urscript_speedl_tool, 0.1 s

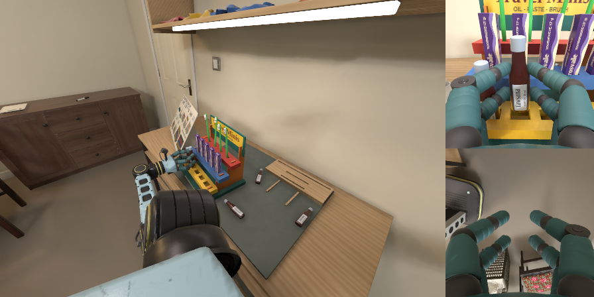R 473 332 -478, 2 100 -1, 58 -2 -81, 24, tips 19 -20 131, 19 20 131, -19 20 131, -19 -20 131. L -154 468 619, 83 0 55, 55 0 -83, 16, tips 19 16 130, 19 -17 130, -19 -19 130, -19 20 131. Base. Head 70 34. Camera 603, 0 56 83, 100 0 0

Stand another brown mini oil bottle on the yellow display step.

speedl(in_tool([0.000, 0.000, 0.000, 0.00, 0.00, 0.00]), a=5) # right
rq_move(200) # right
set_thumb([0.000, 0.000, 0.000]) # right
set_index([0.000, 0.000, 0.000]) # right
set_middle([0.000, 0.000, 0.000]) # right
set_ring([0.000, 0.000, 0.000]) # right
speedl(in_tool([-0.023, 0.000, -0.002, 0.00, 0.01, 0.10]), a=5) # left
rq_move(252) # left
set_thumb([0.000, 0.000, 0.000]) # left
set_index([0.000, 0.000, 0.000]) # left
set_middle([0.000, 0.000, 0.000]) # left
set_ring([0.000, 0.000, 0.000]) # left
set_base([0.000, 0.000, 0.00])
set_head([0.00, 0.00])
